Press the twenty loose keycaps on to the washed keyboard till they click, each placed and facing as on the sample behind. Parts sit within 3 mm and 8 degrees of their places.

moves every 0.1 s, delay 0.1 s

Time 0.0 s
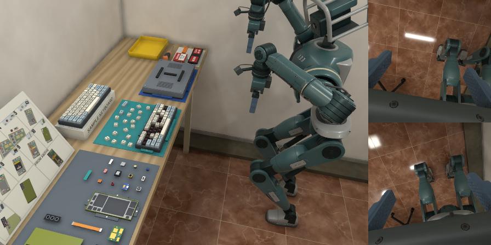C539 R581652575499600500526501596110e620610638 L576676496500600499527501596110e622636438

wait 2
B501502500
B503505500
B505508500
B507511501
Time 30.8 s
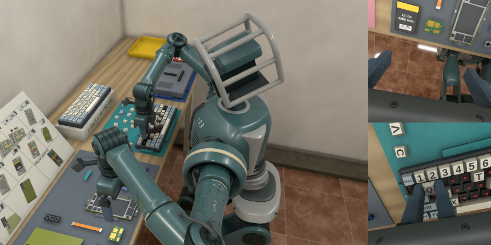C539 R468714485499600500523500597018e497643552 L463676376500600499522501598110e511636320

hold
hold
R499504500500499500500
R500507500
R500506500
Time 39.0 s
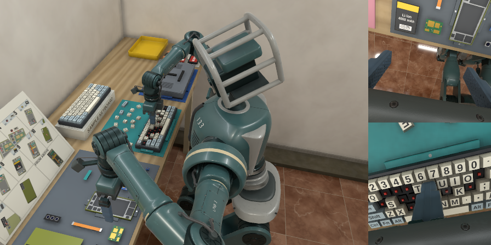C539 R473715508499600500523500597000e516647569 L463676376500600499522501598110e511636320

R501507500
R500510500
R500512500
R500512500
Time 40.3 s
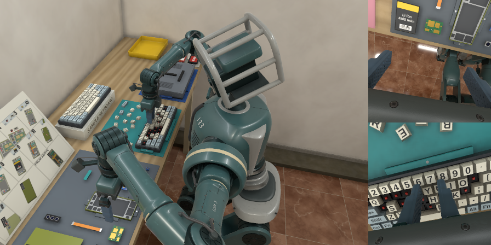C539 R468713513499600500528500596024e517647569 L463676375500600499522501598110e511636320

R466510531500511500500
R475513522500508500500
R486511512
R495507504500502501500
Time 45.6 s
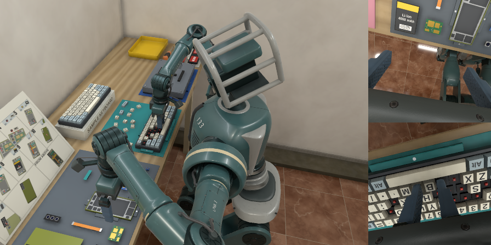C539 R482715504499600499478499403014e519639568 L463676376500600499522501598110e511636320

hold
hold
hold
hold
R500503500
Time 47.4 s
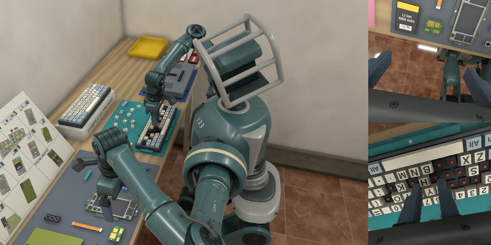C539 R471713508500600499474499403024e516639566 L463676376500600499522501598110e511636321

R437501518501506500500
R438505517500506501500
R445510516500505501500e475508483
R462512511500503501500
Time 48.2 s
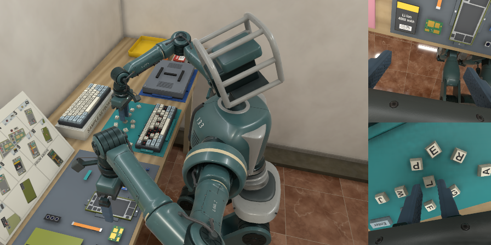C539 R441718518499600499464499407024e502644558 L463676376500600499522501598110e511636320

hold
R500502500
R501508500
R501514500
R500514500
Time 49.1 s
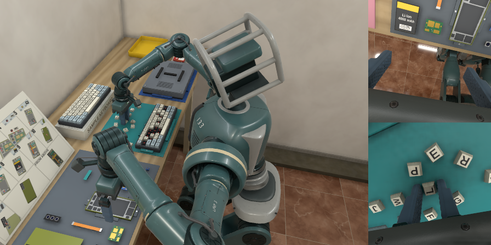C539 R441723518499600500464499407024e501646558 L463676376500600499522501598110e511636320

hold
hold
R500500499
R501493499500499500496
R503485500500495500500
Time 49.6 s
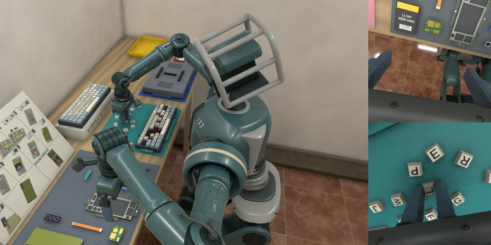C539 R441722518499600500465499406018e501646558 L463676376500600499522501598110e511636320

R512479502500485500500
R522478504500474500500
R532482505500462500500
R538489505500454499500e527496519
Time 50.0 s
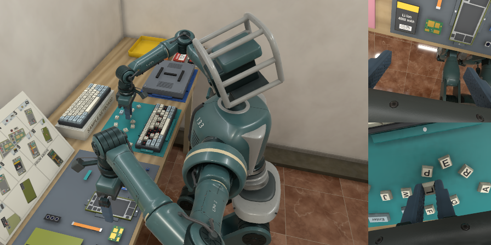C539 R449714519499600500499500400018e509643563 L463676376500600499522501598110e511636320

R541496505500451499500
R541499506500450499500
R541500506500450500500
R541500505500450500500
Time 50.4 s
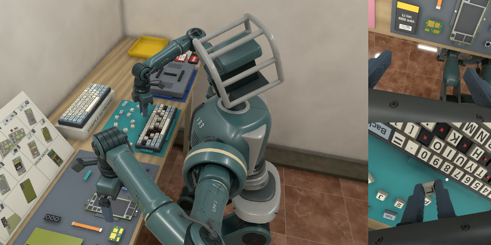C539 R467713520499600500565500424018e521645571 L463676376500600499522501598110e511636320

R538500505500453500500e529507514
R533501504500459499500
R523503503500472499500
R513505502500484499500
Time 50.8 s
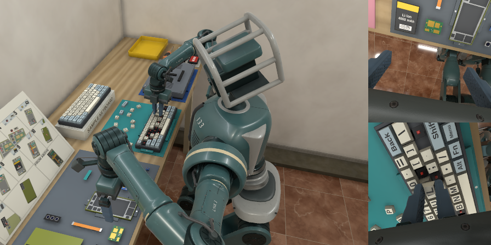C539 R480713522499600500596501472018e532648576 L463676376500600499522501598110e511636320

R505503501500493500500
R501501500
R499500500500500500500
hold
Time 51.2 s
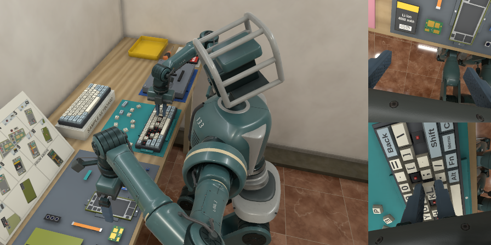C539 R482714522499600500597501478018e533649576 L463676376500600499522501598110e511636320

hold
R500502500
R500505499
hold
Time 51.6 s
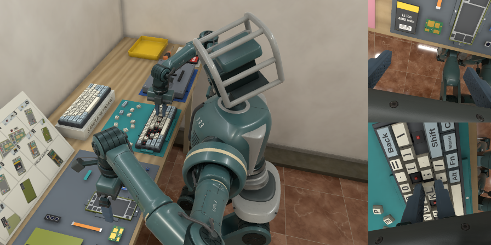C539 R481715522499600500597501478018e533649576 L463676376500600499522501598110e511636320

R500502500500500500510
R500501501500501500505
hold
R500500500500500500500
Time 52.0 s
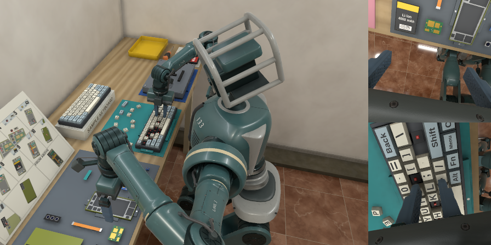C539 R481716522499600500597501477023e533650576 L463676376500600499522501598110e511636320

hold
R500498500
R500496500500500500477
hold
hold
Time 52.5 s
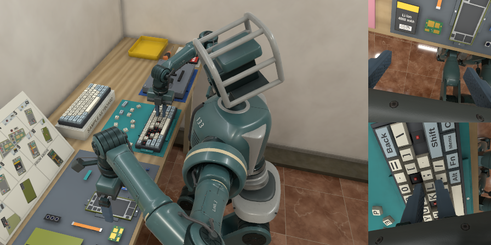C539 R481715522499600500597501477009e533649576 L463676376500600499522501598110e511636320

hold
hold
R500503500
R500507500
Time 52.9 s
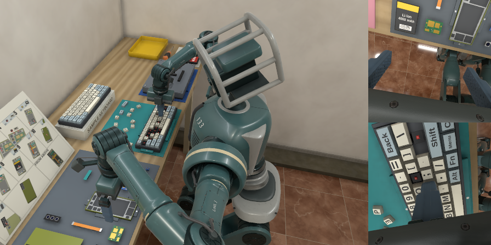C539 R481715522499600500597501477000e533650576 L463676376500600499522501598110e511636320

R500510500
R501512500
R501512500
hold
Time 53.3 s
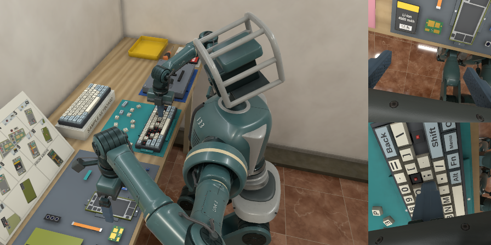C539 R481716522498600500597502477000e533650576 L463676375500600499522501598110e511636320

hold
R501503500
R500495500500500499524
R496492501
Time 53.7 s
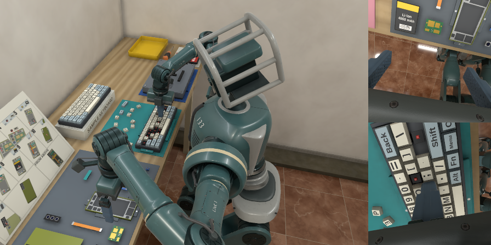C539 R481715522499600500597501477003e532650576 L463676376500600499522501598110e511636320

R489492502500501500500
R474496505e486493494
R458498508500502500500e476491489
R446499510500503500500e468493485
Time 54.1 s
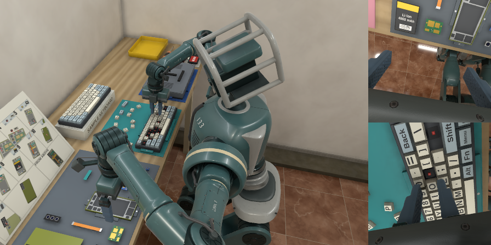C539 R471713524499600500597501476024e527647574 L463676376500600499522501598110e511636320

R442500511500503500500e466495483
R444505511500502500500e466500482
R450510510500502501500e469503482
R465513506500502501500
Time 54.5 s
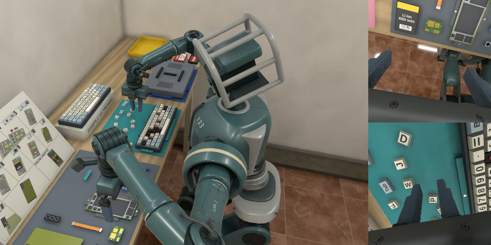C539 R449715529500600500596500472024e512647567 L463676376500600499522501598110e511636320

R481512504
R493507502
hold
hold
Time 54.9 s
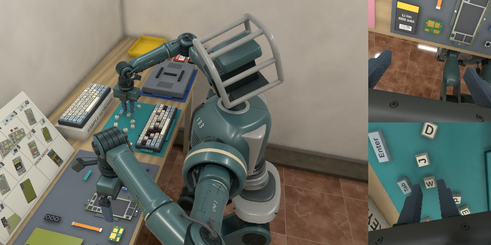C539 R444718531499600500596501471024e509648565 L463676376500600499522501598110e511636321

hold
R500508500
R500515500
R500515500
R500509500
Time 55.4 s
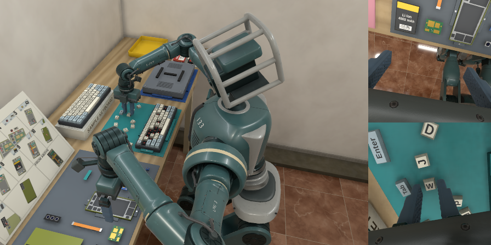C539 R444722531499600500596501471024e508650565 L463676376500600499522501598110e511636321

R500504500
R500502500500500500491
hold
hold
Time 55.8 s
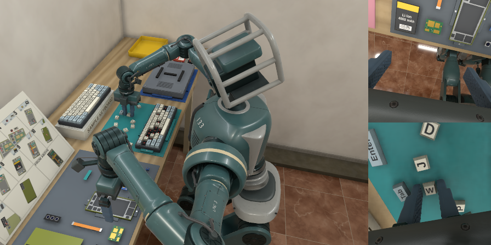C539 R444723531499600500596501471018e508651565 L463676375500600499522501598110e511636321

hold
R500500500
R501493499500499500496
R503485496500496500500
R508478487500486500500
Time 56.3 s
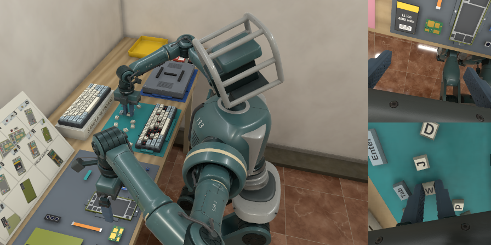C539 R444720530499600500596501473018e509650565 L463676376500600499522501598110e511636321

R514478478500474500500
R521483469500463500500
R525489462500456500500e498492496
R527495459500453499500e495494495
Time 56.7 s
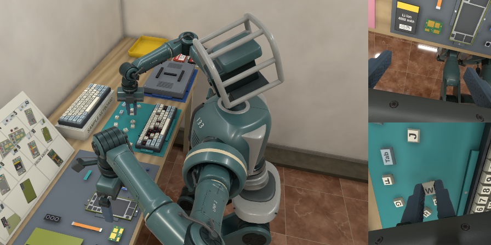C539 R452713518499600500598501522018e509646564 L463676376500600499522501598110e511636321

R527498459500452499500e491496492
R528500459500452499500e490497492
R527500459499453500500e487497488
R525501462499456500500e487498488
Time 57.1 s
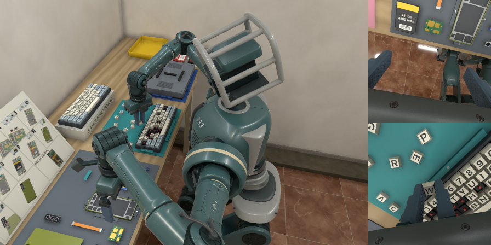C539 R462713500499600500561501579018e505644561 L463676376500600499522501598110e511635320

R522502467500461500500
R516503477500473499500
R509504487500485499500
hold
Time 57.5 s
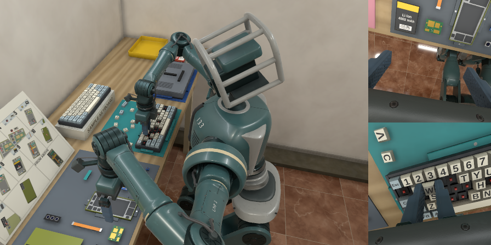C539 R469714489499600500524500597018e500645556 L463676375500600499522501598110e511636320

hold
R500500500499500500500
hold
R500500500500500500500
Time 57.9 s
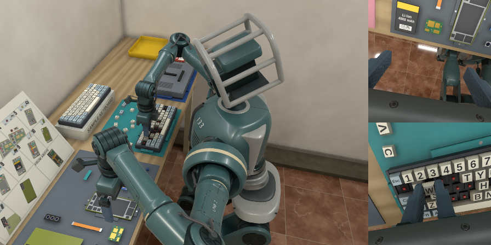C539 R469714489499600499522501597018e500645556 L463676376500600499522501598110e511636320

hold
R500503500
R500505500
R500505500
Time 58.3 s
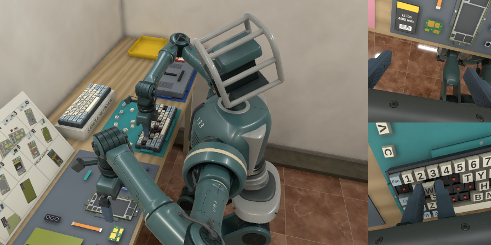C539 R469715489499600500523501597018e500645556 L463676376500600499522501598110e511636320

R500502500500500500510
R500501500500500500505
R500500500
R500498501
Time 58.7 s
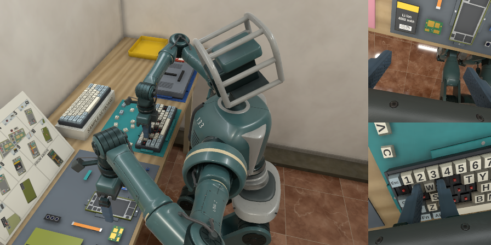C539 R469716489499600499523501597023e499646556 L463676375500600499522501598110e511636320

R500496501500500500477
hold
hold
hold
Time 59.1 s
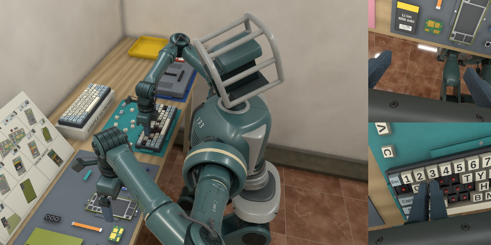C539 R469715489499600500522501597000e500645556 L463676376500600499522501598110e511636320

hold
R500503499
R500507499
R500510500
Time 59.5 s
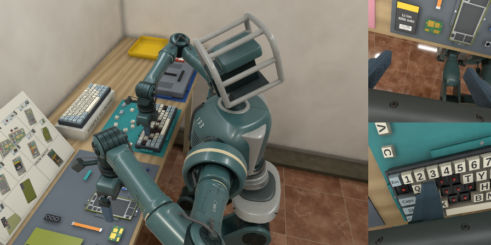C539 R469715489499600499523501597000e499646556 L463676376500600499522501598110e511636320

R500512501
R500513501
hold
hold
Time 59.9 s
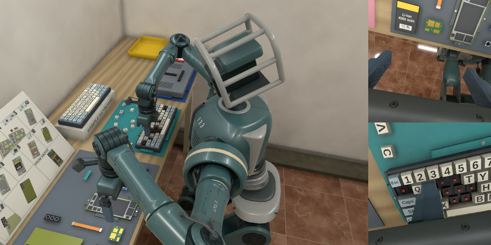C539 R469716489499600499523501597000e499646556 L463676375500600499522501598110e511636320

R500503501
R499496501500500500524
R496492499
R490492497500501500500
R474495493500502500500e489495486
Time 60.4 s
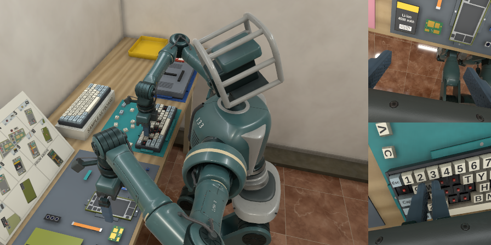C539 R468714489499600500523501597018e499645556 L463676376500600499522501598110e511636320

R460499489500503500500
R453504487500503500500
R455510487500503500500
R467512491
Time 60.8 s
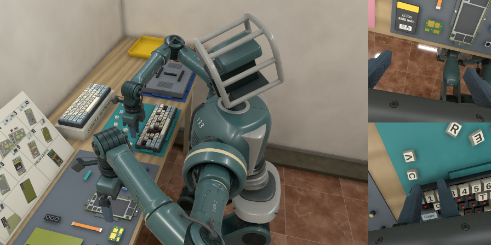C539 R452714485500600500527500596024e490647546 L463676375500600499522501598110e511636320

R481511495
R492507498
hold
hold
